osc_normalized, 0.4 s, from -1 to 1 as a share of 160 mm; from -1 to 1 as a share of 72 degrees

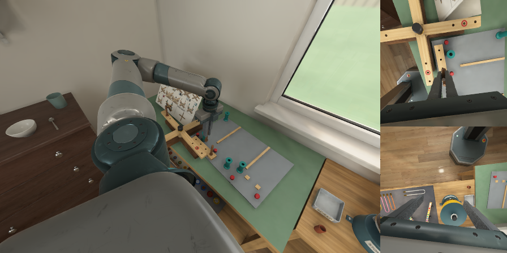R 603 -303 391, 0 0 -100, 0 100 0, 128. L 398 463 144, 1 0 -100, 99 13 1, 10. Base. Head 62 45. Camera 92 72 691, 33 62 -71, 88 -47 0

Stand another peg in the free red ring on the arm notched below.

[0.000, 0.000, 0.000, 0.000, 0.000, 0.000, -1.00, 0.237, 0.526, 0.122, 0.001, 0.002, 0.000, 0.99, 0.000, 0.000, 0.000, 0.000, 0.000]
